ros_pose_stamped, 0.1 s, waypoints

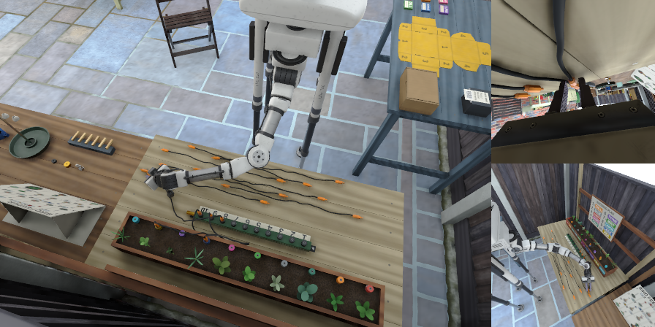R 697 -501 19, -26 -72 -64, 94 -34 0, 22. Base. Camera 1146 114 1151, -48 -16 -86, -29 96 -2
pose: {position: {x: 0.6972, y: -0.5010, z: 0.0190}, orientation: {x: 0.742, y: 0.519, z: -0.349, w: 0.243}}
gripper: {position: 0.0219}
base: {forward: 0.0000, left: 0.0000, turn_left: 0.000}

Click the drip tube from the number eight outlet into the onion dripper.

pose: {position: {x: 0.6967, y: -0.5001, z: 0.0164}, orientation: {x: 0.744, y: 0.518, z: -0.347, w: 0.242}}
gripper: {position: 0.0000}
base: {forward: 0.0005, left: 0.0003, turn_left: 0.000}
